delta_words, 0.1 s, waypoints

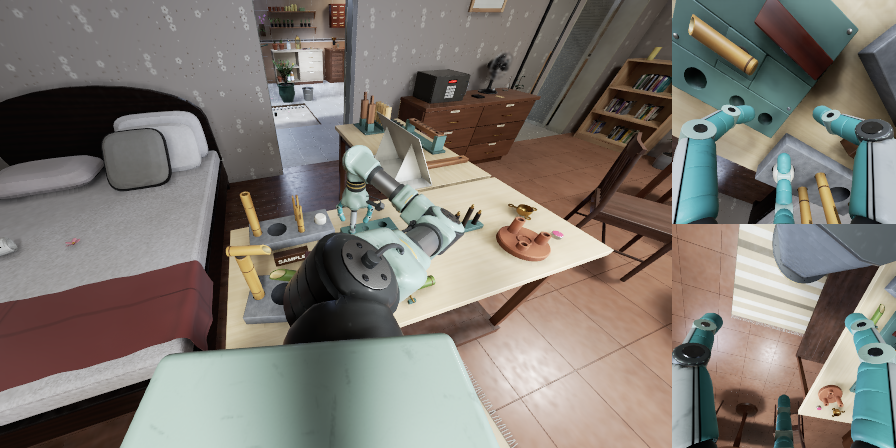R 357 191 -50, 0 100 0, -7 0 100, 142, tips 0 -82 147, 71 41 147, -71 41 147. L 60 528 587, 1 100 1, -13 1 -99, 74, tips 0 45 146, 39 -23 146, -39 -23 147. Base. Head 86 42. Camera 641, 0 67 74, 100 0 0

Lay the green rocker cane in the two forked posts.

R right 0 tipaway 0 L right 89 down 1 near 73 tipnear 1 ccw 11 close 1t500500500i500500500m500500500 B500500500 E496500
